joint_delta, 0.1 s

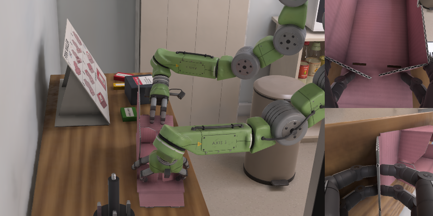R joints 26 -3 40 52 89 -123 -62, 505 -204 20, 16 72 -67, 6 68 74, 0, tips 18 -7 128, 18 7 130, -18 7 130, -18 -7 131. L joints 8 2 42 49 80 -121 35, 529 103 29, -1 -63 -78, -100 3 -1, 126, tips 19 75 146, 18 -80 144, -18 -49 147, -18 47 146. Torso joints 702. Base. Camera 726 1344 866, -14 -88 -45, -99 14 3

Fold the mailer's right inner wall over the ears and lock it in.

R456446560569431491565500t500505497i500487492m500487492r500513491 L499499483499491516481498t500499501i500507503m500505501r500501502 T499 B500500500
